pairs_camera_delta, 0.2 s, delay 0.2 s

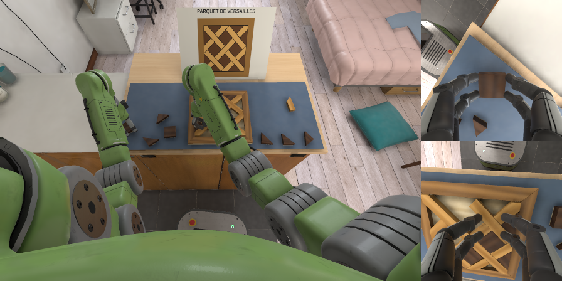R -15 -74 793, 9 43 90, -99 13 3, 32, tips 19 -24 147, 18 24 147, -18 23 146, -18 -24 147. L -350 -59 809, 0 43 90, -60 -72 34, 44, tips 18 30 146, 18 -30 147, -18 -30 146, -18 30 146. Base. Head 5 64. Camera 755, 0 -43 -90

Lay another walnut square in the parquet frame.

R: position x=+79 y=+13 z=-6 rotation rx=-0.8 ry=-4.7 rz=-8.0 grip=+1 thumb thumb_x=+0 thumb_y=+0 thumb_z=+0 index index_x=+0 index_y=-1 index_z=+0 middle middle_x=+0 middle_y=+0 middle_z=+0 ring ring_x=+0 ring_y=+0 ring_z=+0 | L: position x=+74 y=-20 z=-16 rotation rx=+0.1 ry=-0.7 rz=-1.3 grip=-15 thumb thumb_x=+0 thumb_y=-10 thumb_z=-2 index index_x=+0 index_y=+15 index_z=-4 middle middle_x=+0 middle_y=+14 middle_z=-3 ring ring_x=+0 ring_y=-14 ring_z=-3 | base forward=+0 left=+0 turn_left=+0.0
